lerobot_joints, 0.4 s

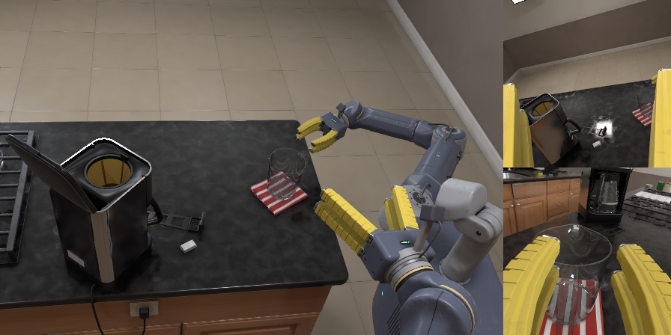R joints 103 130 -115 91 -32 87 -131, 228 -670 1104, 79 62 -4, 62 -79 1, 51. L joints 115 42 -38 122 -93 64 11, 320 51 1651, 29 -95 -7, -94 -27 -18, 110. Camera 589 623 2285, -11 -69 -71, -99 2 12
{"right_j1.pos": 102.9, "right_j2.pos": 129.6, "right_j3.pos": -114.6, "right_j4.pos": 91.5, "right_j5.pos": -32.3, "right_j6.pos": 87.4, "right_j7.pos": -130.6, "right_grip.pos": 46, "left_j1.pos": 114.8, "left_j2.pos": 42.4, "left_j3.pos": -38.1, "left_j4.pos": 121.7, "left_j5.pos": -93.5, "left_j6.pos": 64.1, "left_j7.pos": 11.2, "left_grip.pos": 100}

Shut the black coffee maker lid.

{"right_j1.pos": 104.8, "right_j2.pos": 126.3, "right_j3.pos": -110.5, "right_j4.pos": 101.8, "right_j5.pos": -23.5, "right_j6.pos": 68.1, "right_j7.pos": -120.0, "right_grip.pos": 45, "left_j1.pos": 114.8, "left_j2.pos": 42.4, "left_j3.pos": -38.1, "left_j4.pos": 121.7, "left_j5.pos": -93.5, "left_j6.pos": 64.1, "left_j7.pos": 11.2, "left_grip.pos": 100}
